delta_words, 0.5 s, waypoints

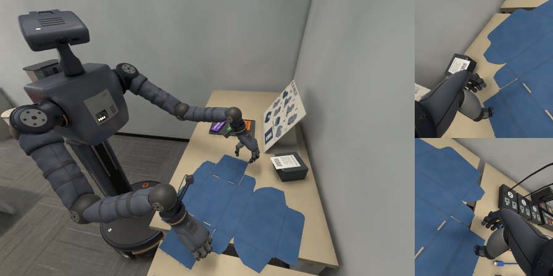R -76 632 269, -15 98 9, 85 18 -49, 52, tips 15 14 124, 21 80 125, 4 80 125, -12 81 122, -27 83 109. L 141 632 641, -15 98 9, -85 -17 49, 52, tips 15 -13 124, 21 -80 125, 4 -80 125, -12 -81 122, -28 -83 109. Base. Camera 721, -4 62 79, 100 6 0

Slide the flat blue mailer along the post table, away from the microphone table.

R down 45 tipaway 0t500500500i500500500m500500500r500500500l500500500 L down 45 tipaway 0t500500500i500500500m500500500r500500500l500500500 B500500500
